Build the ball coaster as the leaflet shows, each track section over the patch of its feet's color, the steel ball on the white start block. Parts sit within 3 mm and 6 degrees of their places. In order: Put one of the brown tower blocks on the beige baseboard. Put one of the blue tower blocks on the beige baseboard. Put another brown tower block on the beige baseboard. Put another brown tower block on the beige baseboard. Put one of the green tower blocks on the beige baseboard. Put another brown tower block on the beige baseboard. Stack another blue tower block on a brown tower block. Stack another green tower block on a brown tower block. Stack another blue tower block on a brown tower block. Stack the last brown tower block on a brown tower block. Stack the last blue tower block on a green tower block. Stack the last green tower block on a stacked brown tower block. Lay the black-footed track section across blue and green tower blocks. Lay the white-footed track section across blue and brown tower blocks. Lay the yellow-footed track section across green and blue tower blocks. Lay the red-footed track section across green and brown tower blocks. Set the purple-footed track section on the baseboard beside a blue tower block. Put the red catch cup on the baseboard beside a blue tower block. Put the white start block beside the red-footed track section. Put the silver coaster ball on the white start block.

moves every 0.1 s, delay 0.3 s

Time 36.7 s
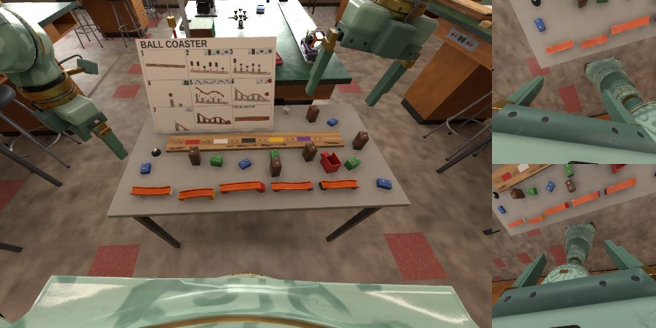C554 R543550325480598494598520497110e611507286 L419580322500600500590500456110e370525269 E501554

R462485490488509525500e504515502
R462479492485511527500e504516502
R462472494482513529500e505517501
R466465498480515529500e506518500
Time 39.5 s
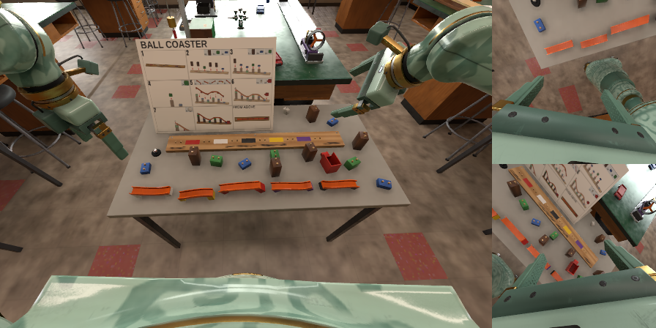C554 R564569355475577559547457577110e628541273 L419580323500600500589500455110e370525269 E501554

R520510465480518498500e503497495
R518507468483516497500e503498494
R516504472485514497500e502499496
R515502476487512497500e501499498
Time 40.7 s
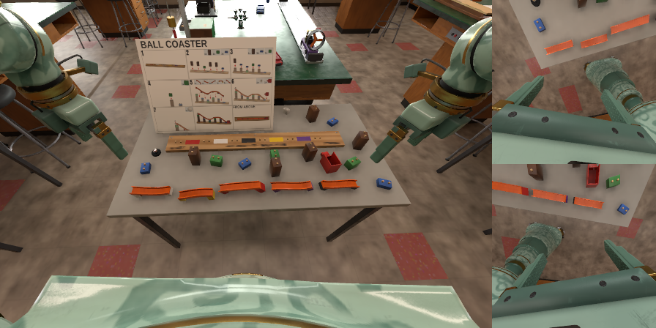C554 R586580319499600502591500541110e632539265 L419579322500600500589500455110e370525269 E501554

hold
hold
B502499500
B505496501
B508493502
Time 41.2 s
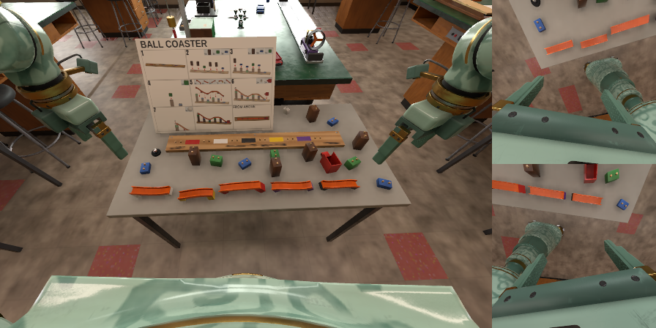C554 R586580318500600500592500539110e632539265 L419579322500600500589500455110e370525269 E501554

B511490502
B515487502
B518484503
B521482504
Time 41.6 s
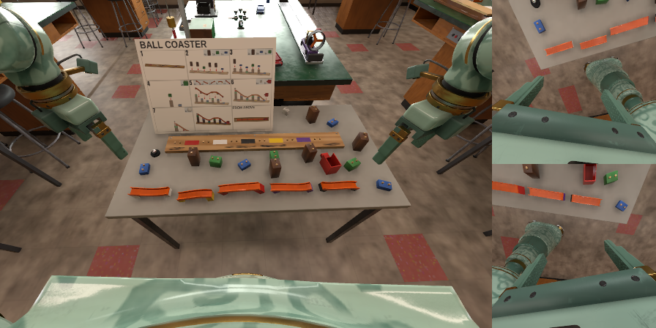C554 R587579318500600500592500539110e633539265 L419579322500600500589500455110e370525269 E501554

B523480505
B525478505
B527476505
B529475505
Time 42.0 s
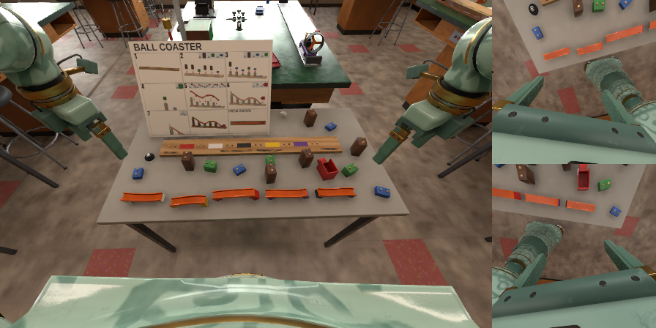C554 R586580318500600500592500539110e633539265 L419579322500600500589500455110e370525269 E501554

B530474505
R500500500 B530474505
B530474506
B529474506
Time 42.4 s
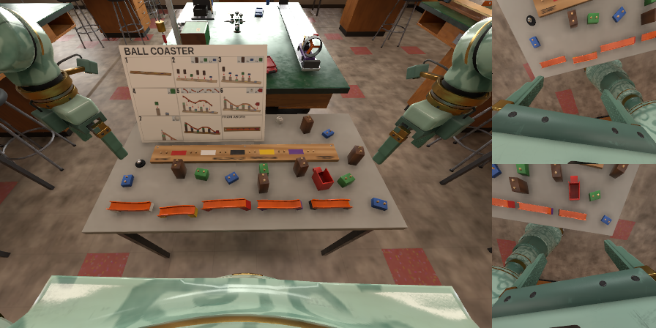C554 R586580318500600500592500539110e632539265 L419579322500600500589500455110e370525269 E501554

B528475505
B527476505
B526477505
B524479504
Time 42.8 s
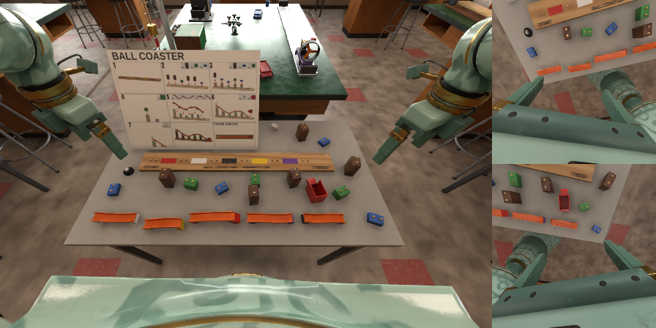C554 R586580318500600500592500539110e633539265 L419579322500600500589500455110e370525269 E501554

B522481504
B519484504
B515487503
B512489502
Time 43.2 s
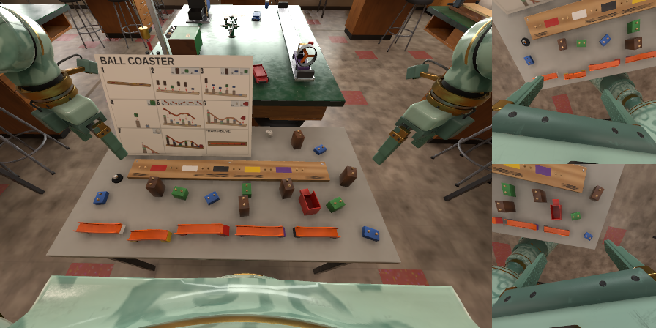C554 R586580318500600500592500539110e632539265 L419579322500600500589500455110e370525268 E501554

B509492501
B505495501
hold
hold
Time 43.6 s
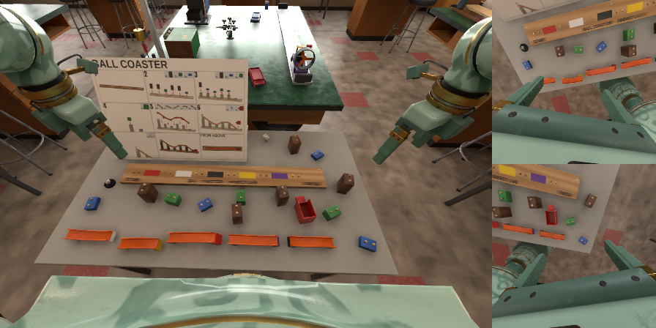C554 R586580318500600500592500539110e632539265 L419579322500600500589500455110e370525269 E501554

hold
hold
hold
hold
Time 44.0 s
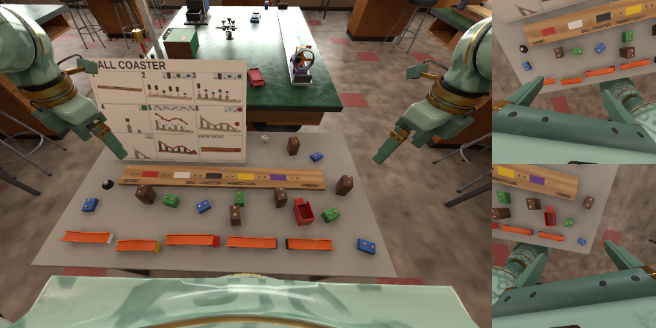C554 R586580318500600500592500539110e632539265 L419579322500600500589500455110e370525269 E501554

hold
hold
R500504500e500503500 L500504500e500507501
R500511500e501508501 L500511500e499516502
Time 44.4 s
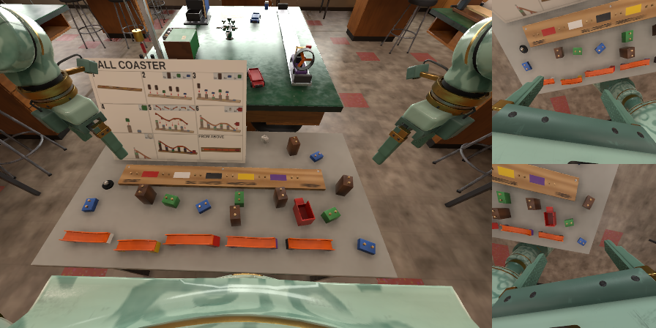C554 R586580318500600500592500539110e632539265 L419579322500600500589500455110e370525269 E501554

R500517500e501514501 L500517500e499524502
R500521501e501517501 L500522501e499527502
R500522500e501517501 L500522500e499524502
R500522499e502518501 L500521499e499524502
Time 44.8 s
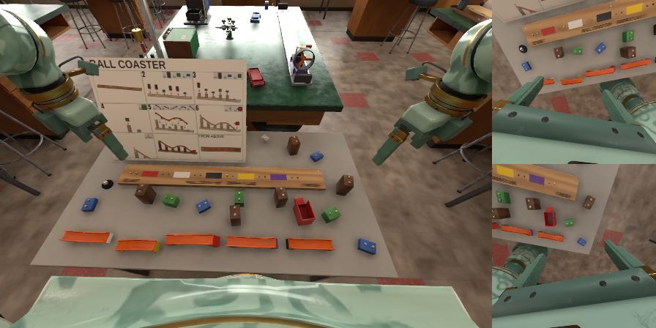C554 R586580318500600500592500540110e633539265 L419580322500600500589500455110e370526269 E501554

R500521500e502520502 L500521499e499525502
R500522500e501522502 L500522500499500500500e499526503
R500519500e501519502 L500519500e499524503
R501518500499500500500e501518502 L500518500e498522502
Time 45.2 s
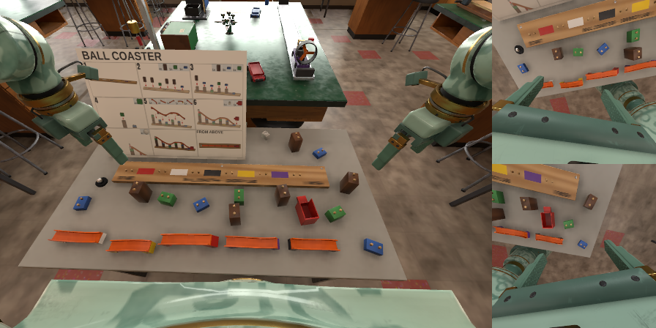C554 R586582316500600500592500539110e633538262 L419581320500600500589500455110e369529267 E501554

R500517499e501517502 L500517499e498521501
R500516499e502516501 L500516499e498519501
R500518500e502519501 L500519500e498522502
R500518500e502519501 L500519500e498523502
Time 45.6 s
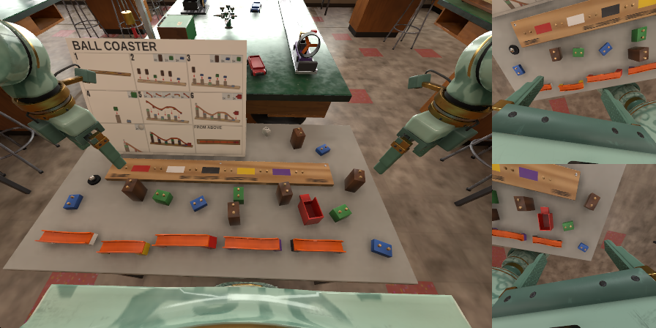C554 R586582313500600499592500540110e634538260 L419582317500600499589500455110e369531265 E501554

R500517499e502518501 L500517499e498521501
R500517499e502518501 L500516499e498522501
R500514499501500500500e502517501 L500514499501500500500e498521501
R500508499e502514501 L500508499e498517501
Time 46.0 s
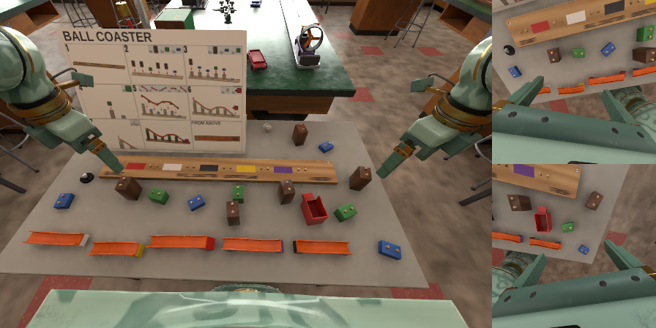C554 R586582310500600499592500540110e634538258 L419582314500600499589500455110e368532263 E501554

R500502499 Le500509502
hold
R500499499
hold
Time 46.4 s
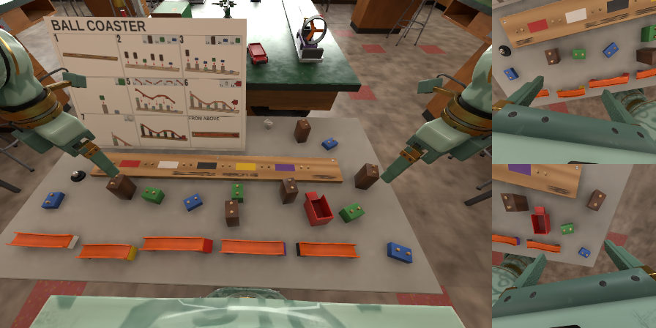C554 R586579306500600500592500540110e635537255 L418579311500600500589500455110e367533260 E501554

hold
R502504503500497500500
R504508507500494500500
R506513511500489500500
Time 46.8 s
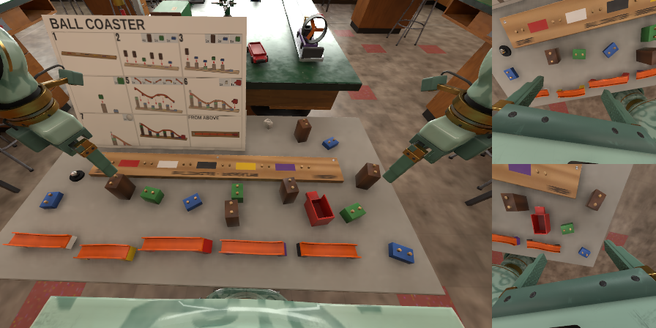C554 R586579306500600500592500540110e635536255 L418578310500600500589500455110e367533260 E501554

R508517515500485500500
R510520518500484500500
R511521519500483500462
R511520519500482500500
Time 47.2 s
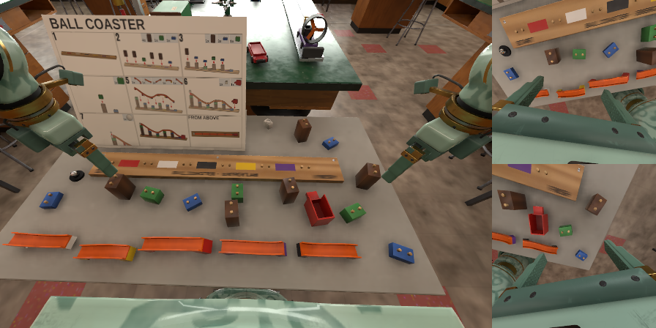C554 R588582309500600500588500548110e635538256 L419578310500600500589500455110e367533260 E501554

R511520520501482500500
R511521520501482500500
R510522519501482500500
R510522518500482500500
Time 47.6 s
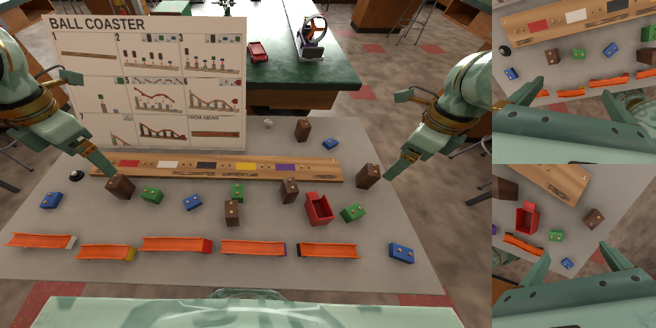C554 R592591318500600499572501569078e633543259 L419578310500600500589500455110e367533260 E501554

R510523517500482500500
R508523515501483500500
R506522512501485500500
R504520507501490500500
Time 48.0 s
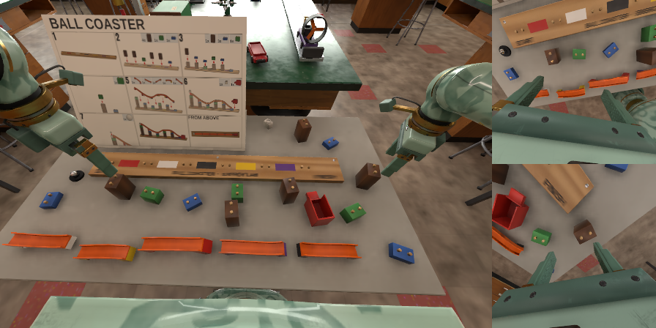C554 R597601326500600499550501587072e631548263 L419578310500600500589500455110e367533260 E501554

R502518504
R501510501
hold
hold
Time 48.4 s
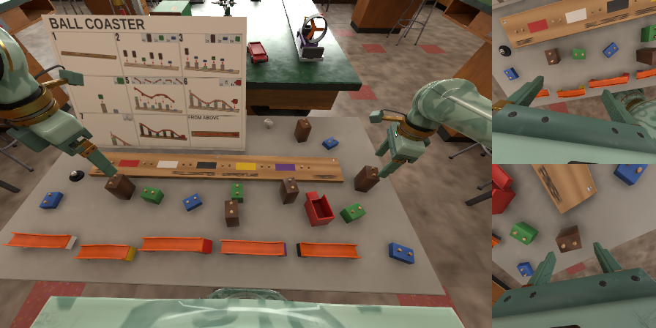C554 R600611332500600499530501595072e628554266 L418578310500600500589500455110e367533260 E501554

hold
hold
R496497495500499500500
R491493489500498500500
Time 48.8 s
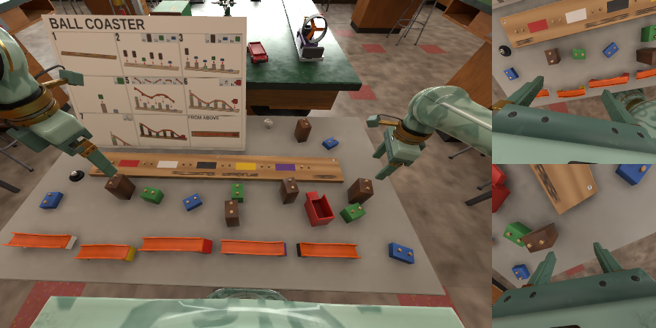C554 R600613332500600500530500595072e628555266 L418578310500600500589500455110e367533260 E501554

R485488482501497500500
R480489477501496500500
R481506478500496500500
R485525482500497501500
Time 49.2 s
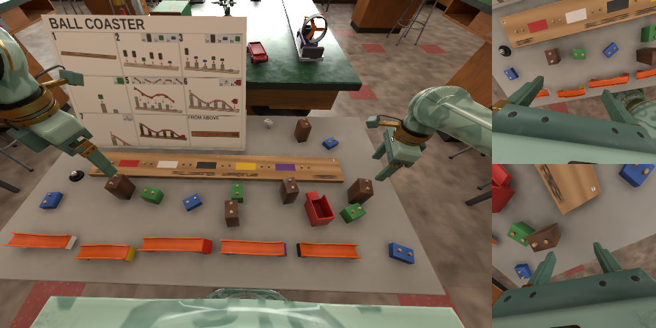C554 R598612330500600500528500596072e629554264 L418578310500600500589500455110e367533260 E501554

R492531490500498501500
R498529496
R500526498
R500516500
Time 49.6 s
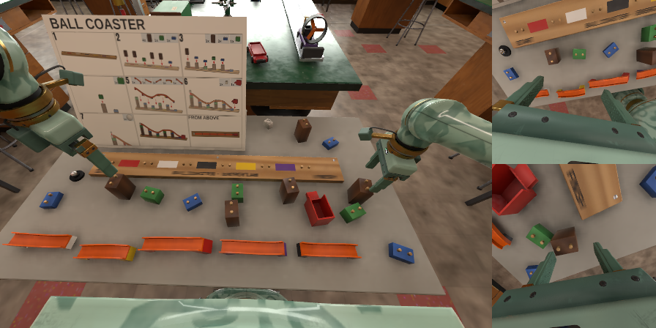C554 R591615321500600501523499597072e631554261 L419578310500600500589500455110e367533260 E501554

R500507500
hold
R500499499
R500499499500500500464
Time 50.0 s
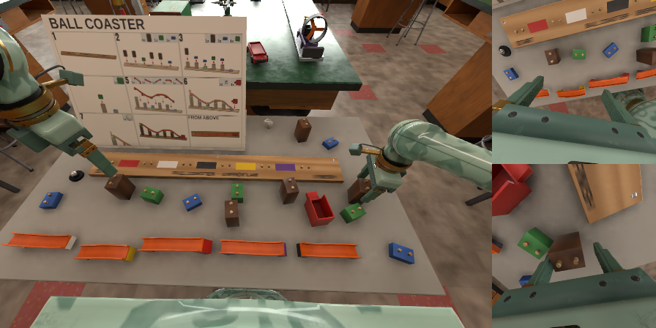C554 R590625320499600501522499597072e629559260 L418578310500600500589500455110e367533260 E501554

hold
hold
hold
hold
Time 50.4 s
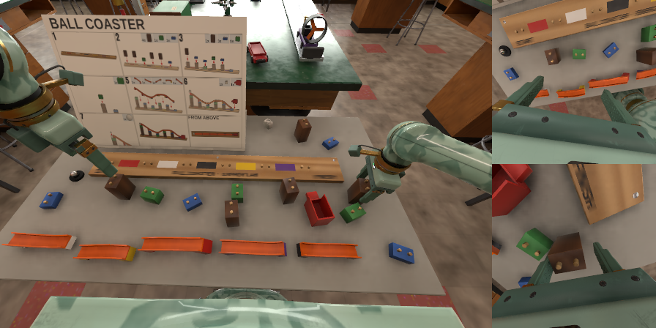C554 R590626320499600501522499597058e629559260 L418578310500600500589500455110e367533260 E501554

hold
R500491500
R498482501500501500500
R488479504500506500500
R478480508500512499500
R472485511500515499500
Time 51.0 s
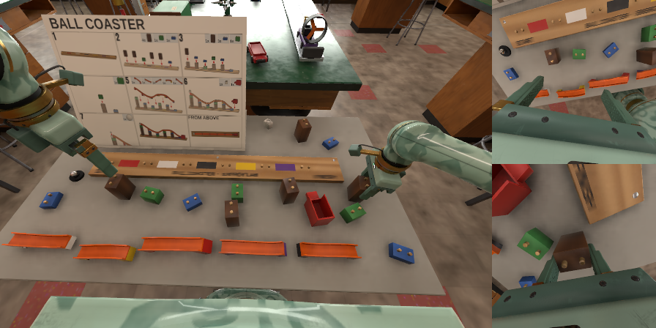C554 R590624320499600501522499597050e630558260 L418578310500600500589500455110e367533260 E501554

R468491512500517500500
R467494512500518500500
R467495512500518500500
R466495512501518500500
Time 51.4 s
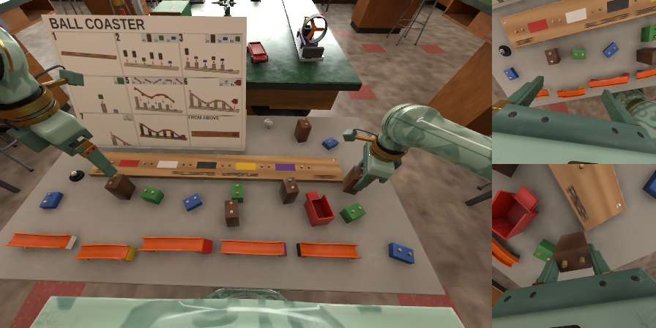C554 R582616323500600501538499593050e627557266 L419578310500600500589500455110e367533260 E501554

R466496511501518500500
R467496511500518500500
R467495512500518500500
R467495512501518500500
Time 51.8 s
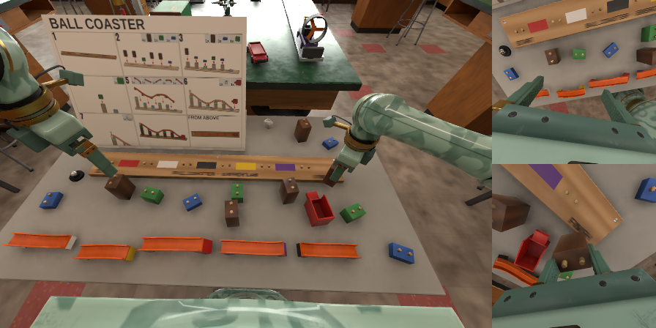C554 R567614329500600501562499579050e618559278 L419578310500600500589500455110e367533260 E501554

R466496511501518500500
R466496511501518500500
R467495512501518501500
R467495512501518501500
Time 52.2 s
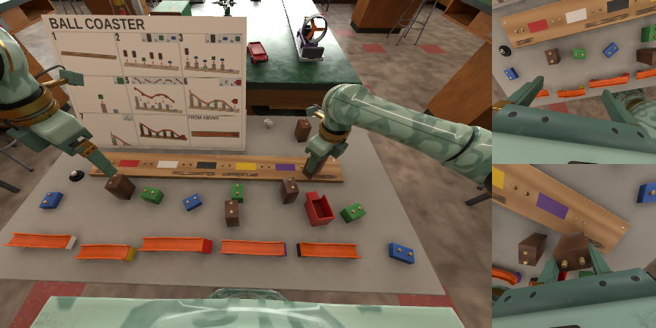C554 R552613334501600500581499558050e608558288 L419578310500600500589500455110e367533260 E501554

R467495511501518500500
R467496511501518500500
R467498511501518500500
R469502511501517501500
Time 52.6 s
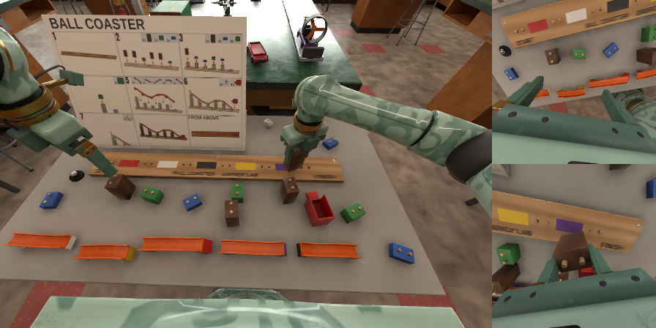C554 R537611339500600500594500533050e595556297 L419578310500600500589500455110e367533260 E501554

R473507510501516501500
R483512506500510500500e479509501
R493515502
R499511500
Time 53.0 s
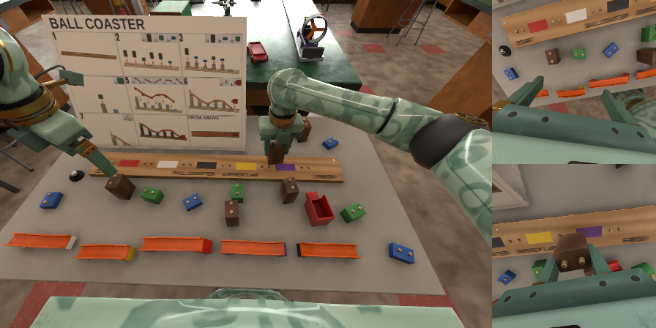C554 R522611344500600500600500506050e581554303 L419578310500600500589500455110e367533260 E501554

hold
hold
hold
hold
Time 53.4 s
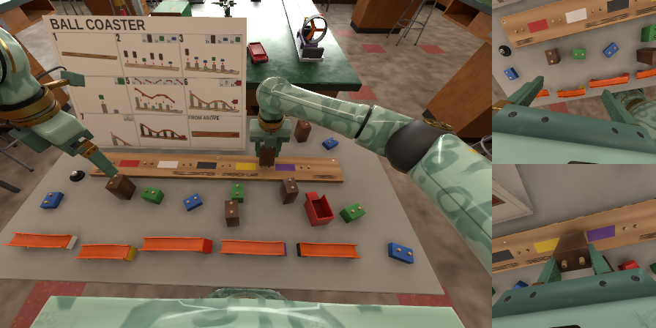C554 R517617346500600499600500497050e575558303 L418579311500600500589500455110e367533260 E501554

hold
hold
hold
R500498499
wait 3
R500502497501500501500
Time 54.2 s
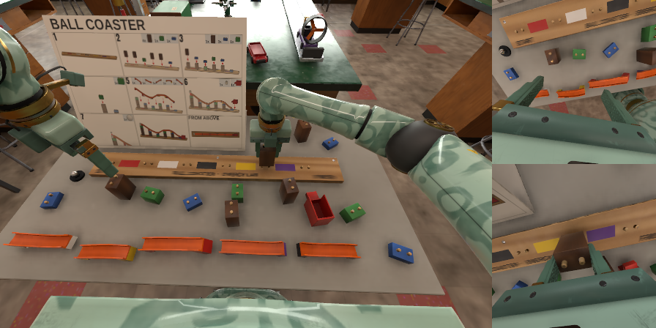C554 R518617346500600499600500497050e575558303 L419579311500600500589500455110e367533260 E501554

R500504495501500502500
R500504495500500502500
R500503497500500502500
R500503498
R500504499
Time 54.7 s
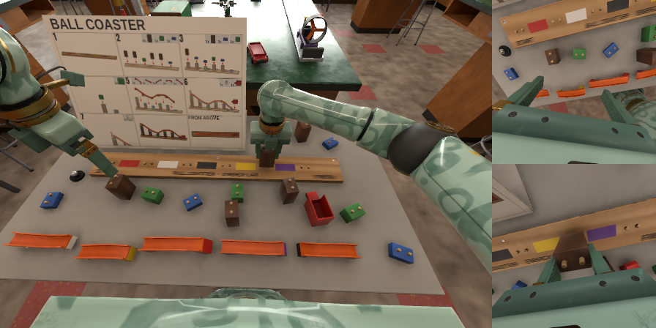C554 R518618345499600500600501497050e576559303 L419579311500600500589500455110e367533260 E501554

R500505499
R500505499
R500504500
R500504500
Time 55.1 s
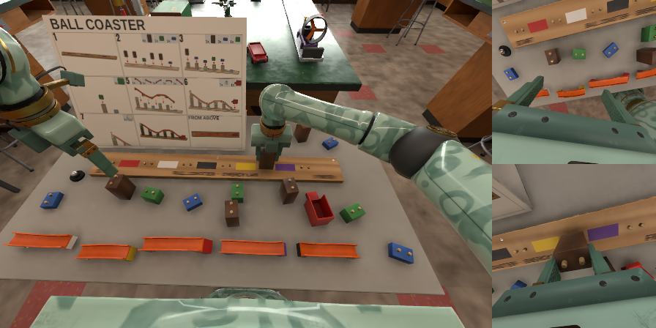C554 R518620345497600500600503497050e577561302 L419579311500600500589500455110e367533260 E501554

hold
hold
R501501499500500500514
hold
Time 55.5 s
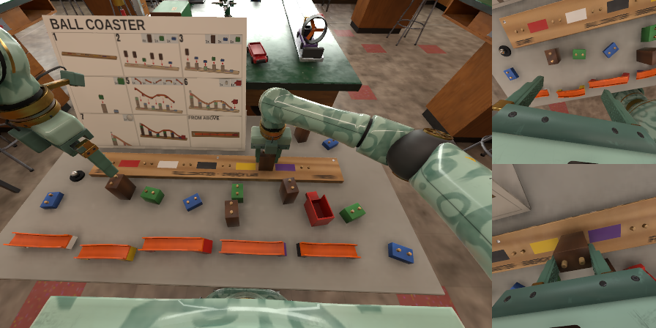C554 R517622345497600500600503497050e577562302 L419579311500600500589500455110e367533260 E501554

hold
R500499500
hold
hold
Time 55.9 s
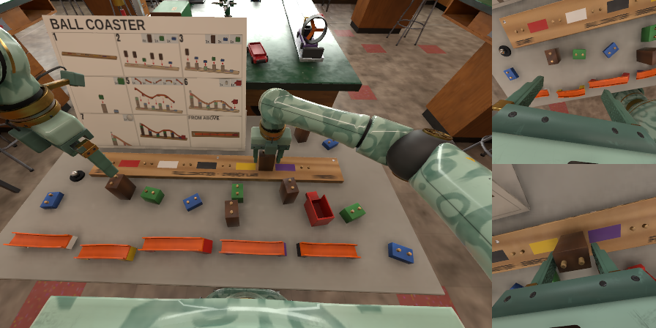C554 R518622344497600500600503497064e577562302 L419579311500600500589500455110e367533260 E501554

hold
R500491499
R501481500
R504468501
R508460503500499500500
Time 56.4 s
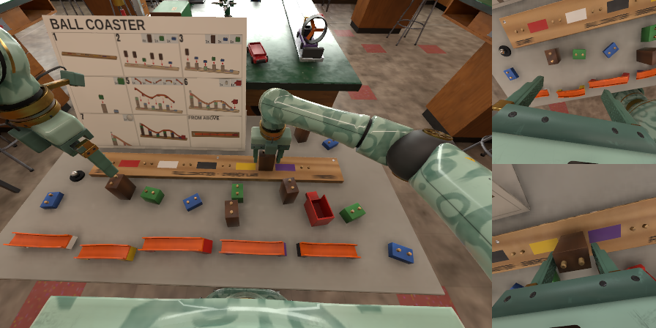C554 R518622344497600500600503497064e577562301 L419579311500600500589500455110e367533260 E501554

R521463510502496500500
R535471517505492500500
R544482520507489500500
R547493521507489500508
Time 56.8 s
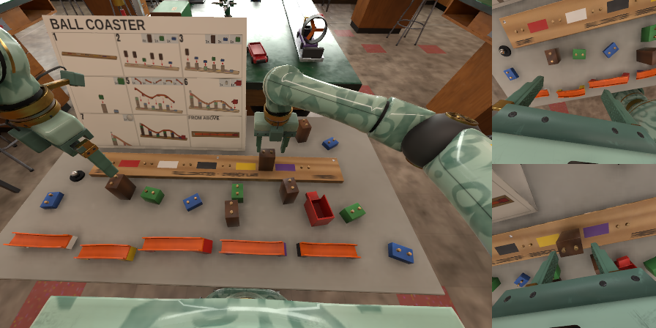C554 R521607346497600501600503499064e580555303 L419579311500600500589500455110e367533260 E501554

R547500522507489500500
R547503522507489501500
R547506522507489501500
R547508522508489501500
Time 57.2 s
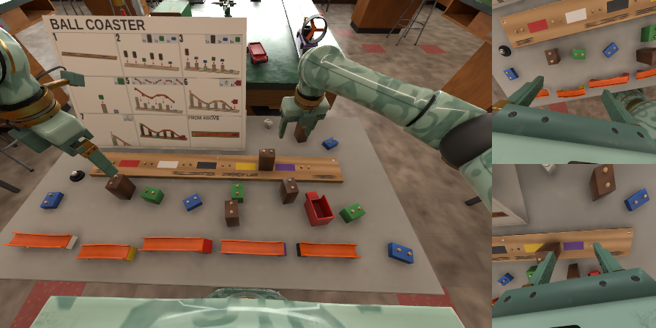C554 R540601355496599512599502515072e592552300 L418579311500600500589500455110e367533260 E501554

R546510521508489502500
R545513521507489502500
R543519520507489503500
R539525518508489503500
